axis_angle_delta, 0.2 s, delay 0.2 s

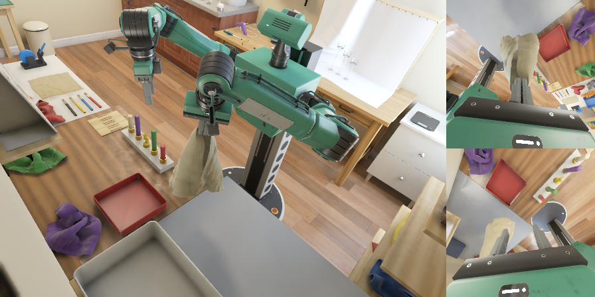R 637 -66 1247, -6 11 -99, -62 -78 -5, 53. L 626 169 1264, -19 -25 -95, 68 -73 6, 2. Base. Camera 1036 571 1727, -58 -46 -67, -71 69 14

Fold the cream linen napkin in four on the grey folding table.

right position: -0.4 -1.2 -1.8; rotation: 0.43 0.52 -0.74 14.8
left position: -0.2 -0.3 0.4; rotation: 0.30 -0.24 -0.92 14.8; gripper: 0.0
base: 0.0 0.0 0.0
